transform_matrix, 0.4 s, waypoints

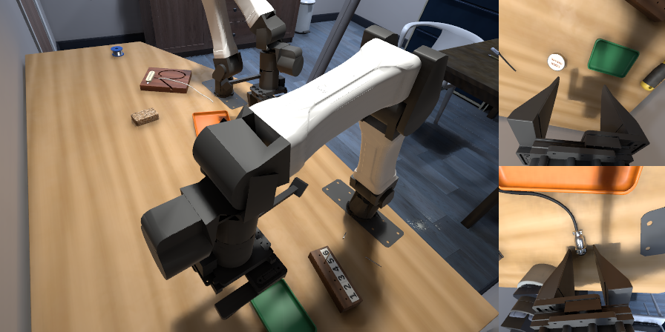R 65 -115 15, 2 16 -99, -15 -98 -16, 38. L 397 297 110, 0 -1 -100, 2 100 -1, 75. Camera 558 449 542, -47 -53 -70, -80 59 8
right matrix: 0.989 -0.148 0.020 0.065 -0.150 -0.976 0.157 -0.115 -0.004 -0.158 -0.987 0.015; gripper: 0.038
left matrix: -1.000 0.016 0.001 0.397 0.016 1.000 -0.008 0.297 -0.001 -0.008 -1.000 0.110; gripper: 0.075

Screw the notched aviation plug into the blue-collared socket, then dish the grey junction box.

right gripper: 0.007
left gripper: 0.043
